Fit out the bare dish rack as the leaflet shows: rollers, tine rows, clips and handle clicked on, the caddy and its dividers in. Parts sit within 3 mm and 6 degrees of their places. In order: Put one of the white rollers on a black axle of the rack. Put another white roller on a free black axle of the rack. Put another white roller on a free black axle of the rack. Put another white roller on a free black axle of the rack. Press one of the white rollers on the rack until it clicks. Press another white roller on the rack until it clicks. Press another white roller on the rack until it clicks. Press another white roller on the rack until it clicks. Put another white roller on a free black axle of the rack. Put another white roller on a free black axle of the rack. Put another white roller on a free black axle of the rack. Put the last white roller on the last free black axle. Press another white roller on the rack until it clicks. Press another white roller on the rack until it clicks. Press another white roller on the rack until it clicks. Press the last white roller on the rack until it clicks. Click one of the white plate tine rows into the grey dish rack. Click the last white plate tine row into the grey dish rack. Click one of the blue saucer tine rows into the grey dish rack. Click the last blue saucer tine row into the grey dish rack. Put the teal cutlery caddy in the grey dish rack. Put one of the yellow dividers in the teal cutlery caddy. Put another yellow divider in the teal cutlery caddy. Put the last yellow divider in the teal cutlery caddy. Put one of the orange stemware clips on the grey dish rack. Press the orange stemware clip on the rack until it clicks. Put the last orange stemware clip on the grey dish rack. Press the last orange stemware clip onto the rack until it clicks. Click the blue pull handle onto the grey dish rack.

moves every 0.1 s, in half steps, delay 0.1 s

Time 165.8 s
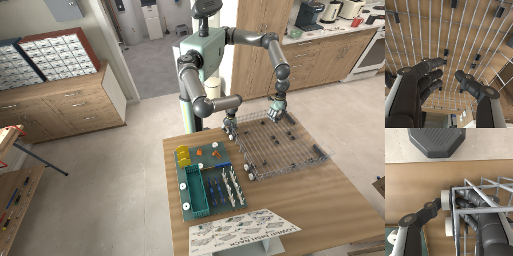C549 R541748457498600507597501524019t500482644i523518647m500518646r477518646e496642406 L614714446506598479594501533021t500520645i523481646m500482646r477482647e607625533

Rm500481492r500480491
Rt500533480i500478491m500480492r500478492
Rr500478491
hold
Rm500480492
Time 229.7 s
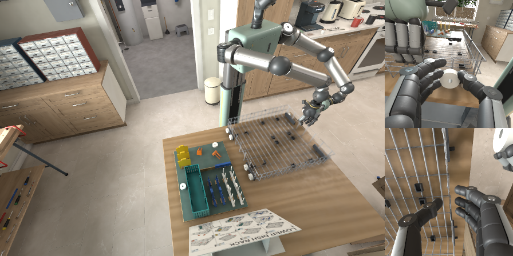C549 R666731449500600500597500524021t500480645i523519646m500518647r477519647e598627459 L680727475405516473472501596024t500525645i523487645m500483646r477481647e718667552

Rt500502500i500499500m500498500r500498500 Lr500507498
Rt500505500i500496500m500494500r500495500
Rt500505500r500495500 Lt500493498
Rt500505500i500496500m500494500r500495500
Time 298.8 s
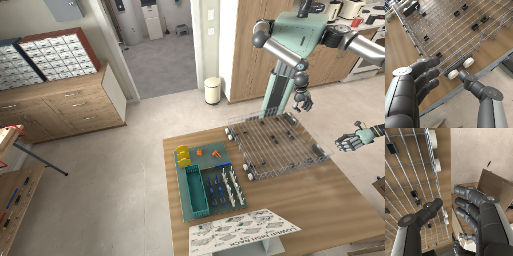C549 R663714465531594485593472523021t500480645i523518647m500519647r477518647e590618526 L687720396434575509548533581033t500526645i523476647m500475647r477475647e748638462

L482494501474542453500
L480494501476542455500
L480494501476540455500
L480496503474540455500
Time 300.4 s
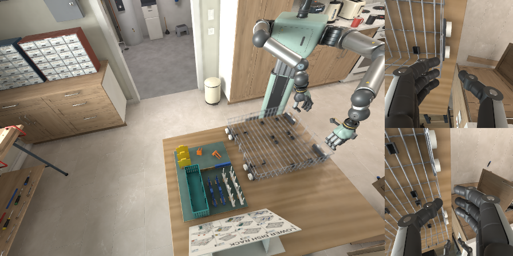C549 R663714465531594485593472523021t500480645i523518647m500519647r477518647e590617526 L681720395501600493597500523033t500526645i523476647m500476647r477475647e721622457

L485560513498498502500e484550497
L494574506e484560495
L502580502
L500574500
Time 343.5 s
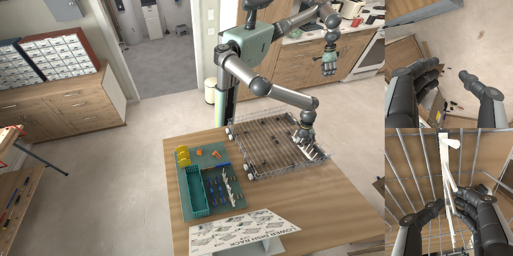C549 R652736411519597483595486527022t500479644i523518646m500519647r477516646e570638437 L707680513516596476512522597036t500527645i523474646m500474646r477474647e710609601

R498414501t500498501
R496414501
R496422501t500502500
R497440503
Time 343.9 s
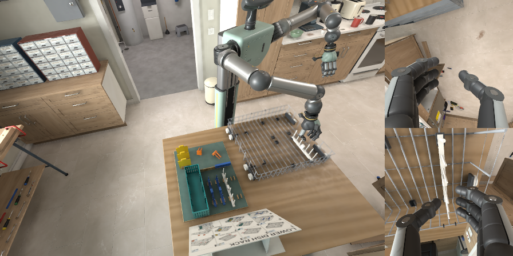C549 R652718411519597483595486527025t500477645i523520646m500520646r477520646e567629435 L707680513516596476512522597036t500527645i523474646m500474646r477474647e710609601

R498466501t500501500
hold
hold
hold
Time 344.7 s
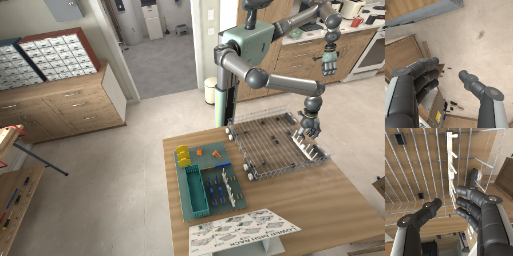C549 R645715407518597482596487526024t500478645i523521646m500520646r477520646e563626434 L707680513516596476512522597036t500527645i523474646m500474646r477474647e710609601

R393508450501502504500e425500480
R392508448501502504500e426500484
R394506448501502504500e426498488
R394508448498502506500
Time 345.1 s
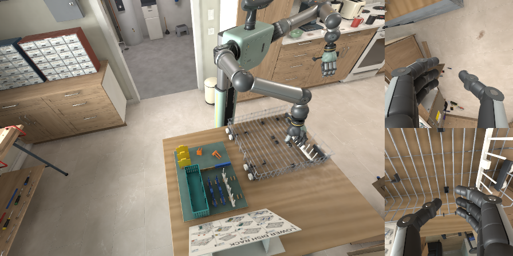C549 R619717394513598483597491525024t500478645i523520646m500520646r477520646e541625428 L707680513516596476512522597036t500527645i523474646m500474646r477474647e710609601

R394506448498502506500
R394506448501502504500
R392504448501502504500
R394504448498502506500e449500503
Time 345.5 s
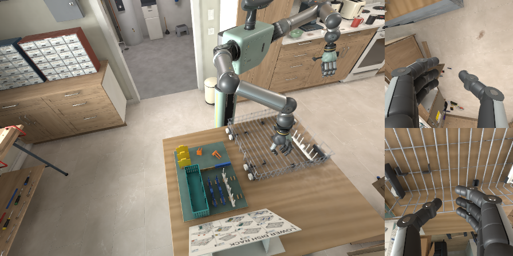C549 R598719384510598482597494523024t500478645i523520646m500520646r477520646e529625428 L707680513516596476512522597036t500527645i523474646m500474646r477474647e710609601

R394502448498502506500e455496504
R394502448500502506500e459498505
R394502448501502504500e461504506
R394502446499502504500e467504506
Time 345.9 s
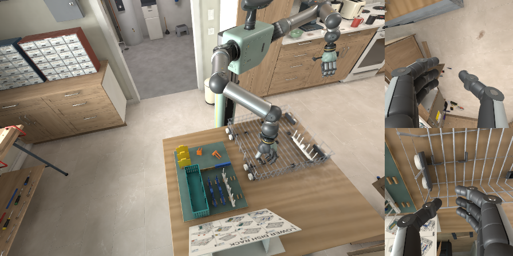C549 R572720371505598482598499522024t500478645i523520646m500520646r477520646e515625429 L707680513516596476512522597036t500527645i523474646m500474646r477474647e710609601

R394504448498502506500e474504505
R394506448498502506500e482506504
R393508450498502506500e487510503
R396510449498502506500e498514499
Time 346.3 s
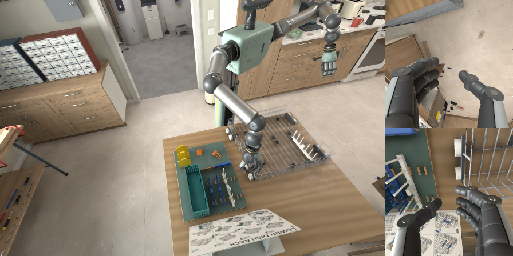C549 R549721359501598482598503521024t500478645i523520646m500520646r477520646e509626431 L707680513516596476512522597036t500527645i523474646m500474646r477474647e710609601

R398512449499502504500e507516498
R402512450499502504500e516516494
R413512460498502506500e524522494
R436506468e527528493
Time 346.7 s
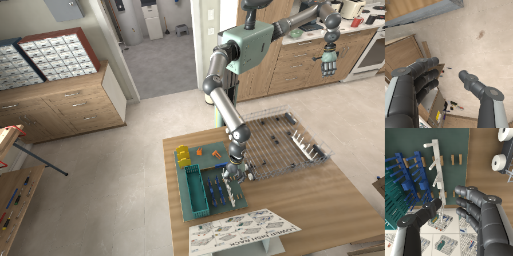C549 R528724348498598482598506519024t500478645i523520646m500520646r477520646e510630430 L707680513516596476512522597036t500527645i523474646m500474646r477474647e710609601

R465502484
hold
R499496502
hold
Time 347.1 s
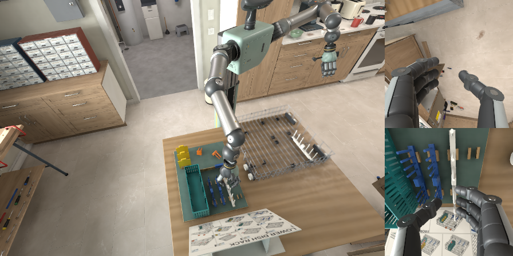C549 R523725345497598481598507519024t500478645i523520646m500520646r477520646e512632430 L707680513516596476512522597036t500527645i523474646m500474646r477474647e710609601

hold
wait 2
R502498507
hold
hold
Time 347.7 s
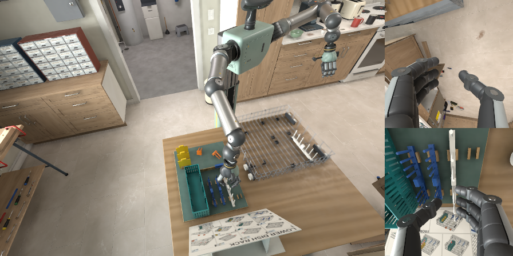C549 R524725346497598481598507519024t500478645i523520646m500520646r477520646e511632430 L707680513516596476512522597036t500527645i523474646m500474646r477474647e710609601

hold
R507518512500502500500
R511542520
R508562517
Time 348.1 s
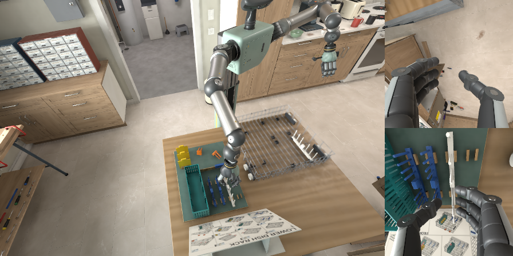C549 R525728347497598481598507518024t500478645i523520646m500520646r477520646e511633430 L707680513516596476512522597036t500527645i523474646m500474646r477474647e710609601

R502568507
R499560502
R499546502
R501522504
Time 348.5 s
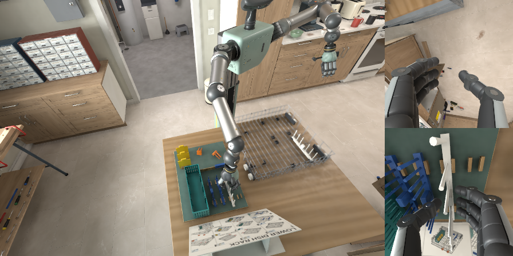C549 R525742348497598482598507518024t500478645i523520646m500520646r477520646e514640430 L707680512516596476512522597036t500527645i523474646m500474646r477474647e710609601

R499504504
hold
hold
hold
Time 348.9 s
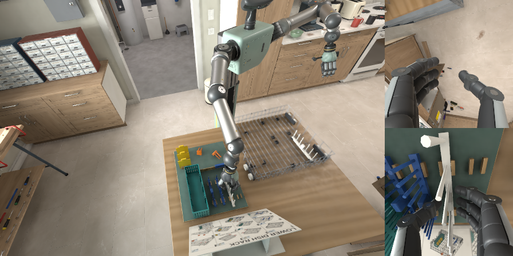C549 R525744348497598481598507518024t500478645i523520646m500520646r477520646e515642430 L707680513516596476512522597036t500527645i523474646m500474646r477474647e710609601

hold
R499496504t500503500i500498500m500497500r500497500
Rt500505500i500496500m500496500r500496500
Rm500496500
Rt500505500i500496500m500496500r500496500
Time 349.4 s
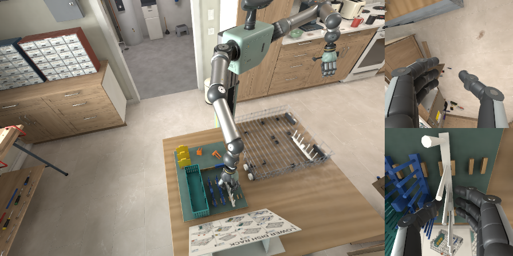C549 R525744348497598481598507518019t500481645i523517646m500518646r477517646e514642430 L707680513516596476512522597036t500527645i523474646m500474646r477474647e710609601

Rt500505500i500496500m500496500r500496500
Rt500505500i500496500m500496500r500496500
Rt500505500i500496500m500495500r500496500
Rt500505500i500496500m500501500r500496500
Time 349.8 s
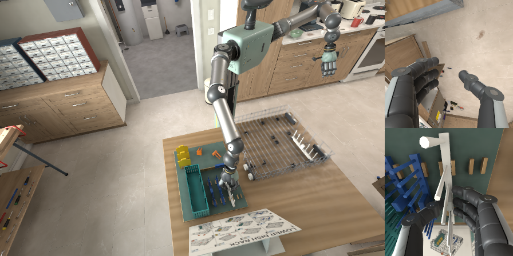C549 R525744348497598481598507518010t500486645i523513646m500514647r477513646e514642430 L707680513516596476512522597036t500527645i523474646m500474646r477474647e710609601

Rt500499500i500496501m500501500r500496501
R499496502i500496500r500496500
R501482502i500495500r500495500
R501460504t500502500i500499500m500499500r500499500
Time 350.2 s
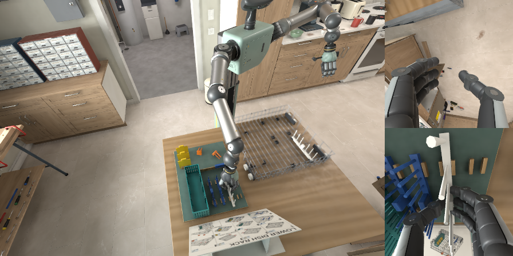C549 R525743348497598481598507518011t500486645i523510647m500515647r477509647e515642430 L707680513516596476512522597036t500527645i523474646m500474646r477474647e710609601

R499432504t500517493i500494497m500491497r500493497
R499412504t500531482i500487493m500484493r500486492
R498400506t500537474i500480489m500479490r500480489
R500398506m500479490
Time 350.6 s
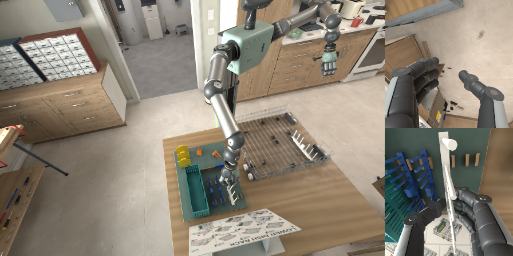C549 R525731348497598481598507518006t500489644i523508646m500513646r477507646e510635430 L707680512516596476512522597036t500527645i523474646m500474646r477474647e710609601

R501410504t500534476i500480490m500478490
R501428502r500480490
R499460502
R499484502
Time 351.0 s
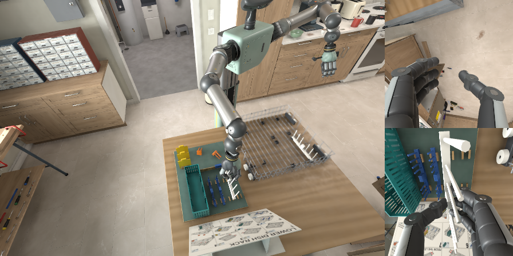C549 R525710348497598481598506518005t500491643i523507646m500513646r477506646e507625431 L707680513516596476512522597036t500527645i523474646m500474646r477474647e710609601

hold
hold
R524498517e502492501
R551498535501498498500e495488503
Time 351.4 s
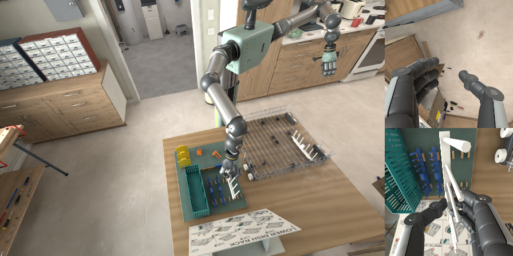C549 R526710348497598481598507518005t500491643i523507646m500513646r477506646e506624432 L707680512516596476512522597036t500527645i523474646m500474646r477474647e710609601

R574496547501498496500
R589496555502498494500
R599496562504498493500
R601498563504498493500
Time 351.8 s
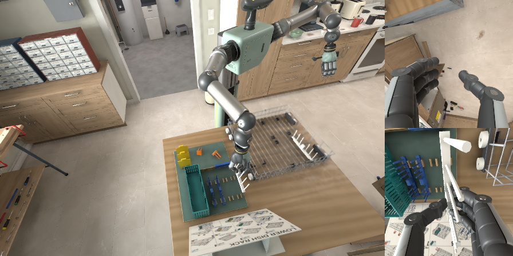C549 R543710358500598482598503520005t500491643i523507646m500513646r477506646e504623432 L707680513516596476512522597036t500527645i523474646m500474646r477474647e710609601

R601498563502498492500
R601496563502498492500e529496491
R600496560504496495500e536494491
R598498560504496495500t500533477i500479489m500477489e540498490
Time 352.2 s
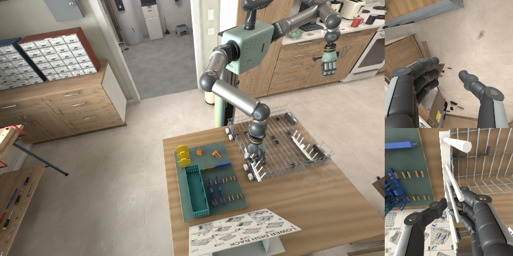C549 R565710371505599484598498521005t500491643i523507646m500513646r477506646e509622431 L707680513516596476512522597036t500527645i523474646m500474646r477474647e710609601

R599498562502498492500e544500489
R600498560502498492500e546504490
R598498560502498492500e555502490
R598500560504498493500e560502492
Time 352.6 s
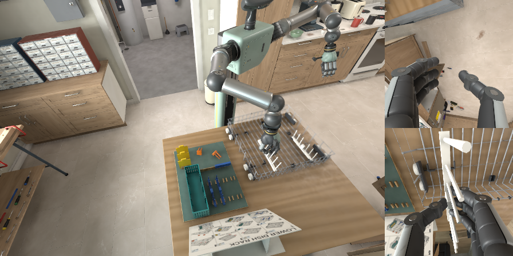C549 R588710384510598486597493523005t500490643i523507646m500513646r477506646e518623429 L707680513516596476512522597036t500527645i523474646m500474646r477474647e710609601

R599502562504496493500e566502493
R596510559502496494500
R591530556502498494500
R582554549502498494500
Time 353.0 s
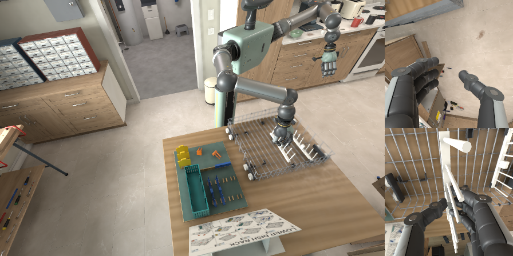C549 R609712397515598488596489525005t500490643i523507646m500513646r477506646e532625428 L707680513516596476512522597036t500527645i523474646m500474646r477474647e710609601

R568572541502498494500
R550578530
R526572519501500496500
R508560508
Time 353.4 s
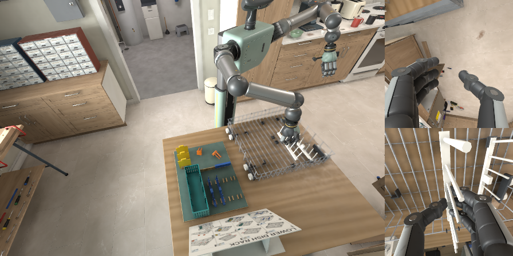C549 R623728405517598489596486525005t500490643i523507646m500513646r477506646e542634428 L707680513516596476512522597036t500527645i523474646m500474646r477474647e710609601

R498532501
R496508501t500532478r500480489
hold
R498498501
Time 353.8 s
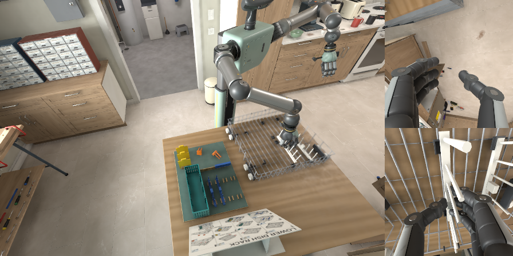C549 R624734406518598489596485525005t500490643i523507646m500513646r477506646e542637428 L707680513516596476512522597036t500527645i523474646m500474646r477474647e710609601

R498500499498500499500
R492512498e502502501
R489522495499500498500e500504500
R491522495499500498500e500514500
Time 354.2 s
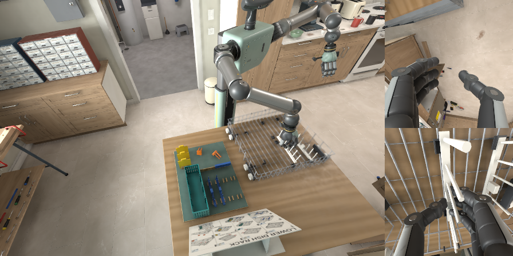C549 R623736405518598489596485525005t500490643i523507646m500513646r477506646e542637428 L707680513516596476512522597036t500527645i523474646m500474646r477474647e710609601

R495518496e504514501
R497512495498500499500
R503504490496500499500
R500506492494500498500
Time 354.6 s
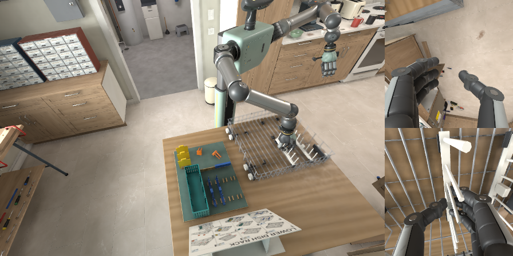C549 R623740404519597487595484526005t500490643i523507646m500513646r477506646e542639428 L707680513516596476512522597036t500527645i523474646m500474646r477474647e710609601

R499506496492500498500
R498508499492500498500t500532479m500476488
R498510501492500498500
R498508501
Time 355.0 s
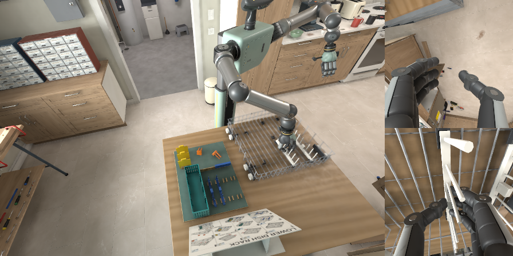C549 R623742403520596483595485527005t500490643i523507646m500513646r477506646e541640428 L707680513516596476512522597036t500527645i523474646m500474646r477474647e710609601

hold
hold
hold
R498506499
R498514499498500499500
